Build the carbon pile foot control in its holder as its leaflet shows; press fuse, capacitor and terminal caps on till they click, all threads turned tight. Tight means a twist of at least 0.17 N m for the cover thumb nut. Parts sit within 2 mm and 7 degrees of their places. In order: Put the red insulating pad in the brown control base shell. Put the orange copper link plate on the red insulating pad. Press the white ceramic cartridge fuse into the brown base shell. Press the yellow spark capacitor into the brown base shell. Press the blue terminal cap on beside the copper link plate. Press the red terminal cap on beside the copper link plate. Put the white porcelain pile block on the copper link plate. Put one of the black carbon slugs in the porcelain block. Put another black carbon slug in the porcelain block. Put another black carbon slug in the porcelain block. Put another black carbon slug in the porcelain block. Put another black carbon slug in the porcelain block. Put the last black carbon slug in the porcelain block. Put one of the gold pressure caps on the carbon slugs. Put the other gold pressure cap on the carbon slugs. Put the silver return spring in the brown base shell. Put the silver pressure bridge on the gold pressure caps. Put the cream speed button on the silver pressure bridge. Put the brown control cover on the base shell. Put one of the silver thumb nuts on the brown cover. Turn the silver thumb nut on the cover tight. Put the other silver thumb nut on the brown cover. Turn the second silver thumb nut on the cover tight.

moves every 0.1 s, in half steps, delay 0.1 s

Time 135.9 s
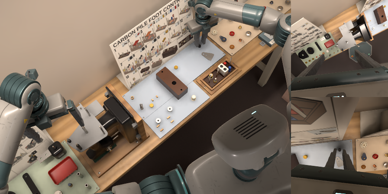C564 R537807468500600500591500542025e610732425 L415715328500600500594500534128e389688258

R502522500
R502522500
R502518500
hold
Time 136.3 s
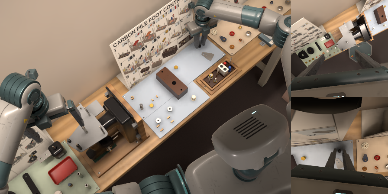C564 R537810468500600500591500542025e610734425 L415715328500600500594500534128e389688258

hold
R504500498
hold
hold
hold
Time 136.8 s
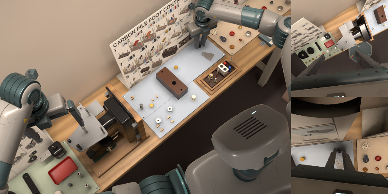C564 R537811468500600500591500542025e610734425 L415715328500600500594500534128e389688258

hold
R502498498500500500475
hold
hold
hold
